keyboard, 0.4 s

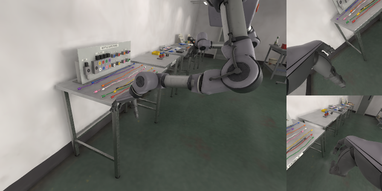R 390 271 1316, -42 90 10, 37 6 93, 11, tips 16 28 109, 23 65 109, 5 44 75, -11 40 66, -27 38 59. L -59 408 629, 0 100 0, 85 0 -53, 96, tips 15 12 123, 26 -105 124, 5 -106 125, -16 -106 122, -40 -102 103. Base. Camera 542, 2 45 90, 100 -5 0

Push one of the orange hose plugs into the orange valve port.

R> x1 B 70 -9 13.9
